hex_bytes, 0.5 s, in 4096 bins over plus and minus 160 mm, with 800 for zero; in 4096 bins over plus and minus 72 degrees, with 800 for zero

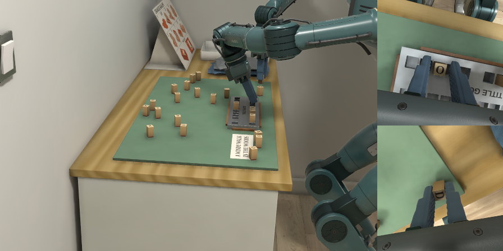R 263 527 1840, -1 100 -1, 47 1 88, 16. L 205 522 1584, 43 90 -5, -11 0 -99, 27. Base. Camera 562, 1 36 93, 100 -2 0

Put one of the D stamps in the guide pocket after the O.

8007FE6F68007FF7F2E6586E8246E0800800800C16800800800
